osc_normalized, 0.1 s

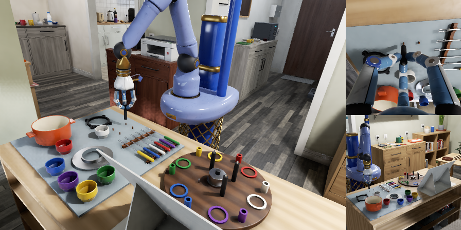R 379 -119 110, -1 -1 -100, 58 81 -1, 10, tips 0 -13 146, 12 7 146, -11 6 145. Base. Camera 997 620 531, -72 -54 -44, -62 79 6

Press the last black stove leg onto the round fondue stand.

[0.000, 0.000, 0.000, 0.000, 0.000, 0.000, 1.00, 0.000, 0.000, 0.000, 0.000, 0.000, 0.000, 0.000, 0.000, 0.000, 0.000, 0.000, 0.000]
